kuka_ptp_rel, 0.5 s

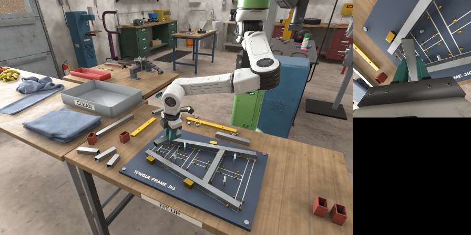R joints -28 77 107 106 97 70 130, 777 -198 115, -15 -17 -97, 45 86 -22, 25. Torso joints 540. Base. Camera 1439 200 658, -76 -42 -50, -48 88 -1

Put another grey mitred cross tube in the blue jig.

PTP_REL {A1 2.84, A2 0.89, A3 2.32, A4 2.77, A5 9.30, A6 5.33, A7 -25.13}
GRIP(0.0)
